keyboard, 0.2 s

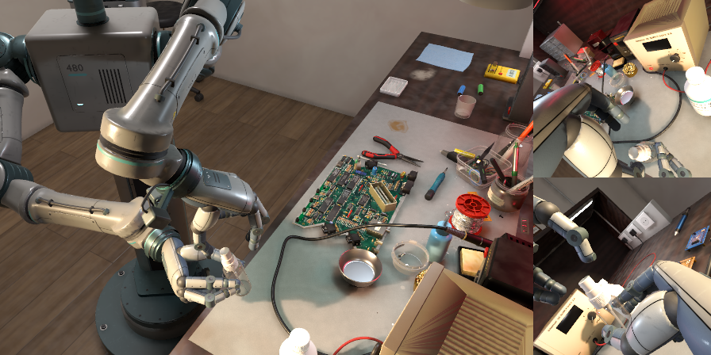R -52 587 447, 99 2 -11, -12 2 -99, 24, tips 19 27 122, 23 66 123, 6 65 122, -8 28 64, -17 30 56. L -49 504 444, -1 100 0, -96 0 -28, 50, tips 14 -11 122, 24 -77 123, 6 -76 123, -8 -31 78, -18 -32 69. Camera 694, 0 65 76, 100 0 0

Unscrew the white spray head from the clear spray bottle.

R> x15 middle 0 2 0 L> r1 w1 e21 x4 thumb 0 -8 0 little 0 -1 1
